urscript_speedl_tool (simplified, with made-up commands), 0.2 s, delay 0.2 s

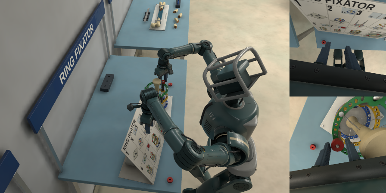R 86 1074 1254, -1 100 -1, -75 -1 -66, 37. L -5 943 767, -1 100 0, 33 1 94, 36. Base. Camera 1245, -2 69 72, 100 3 0

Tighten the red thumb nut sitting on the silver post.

right: speedl(in_tool([0.001, -0.003, 0.000, 0.00, 0.02, 0.75]), a=5)
right: rq_move(251)
left: speedl(in_tool([0.000, 0.000, 0.000, 0.00, 0.00, 0.00]), a=5)
left: rq_move(172)
set_base([0.000, 0.000, 0.00])
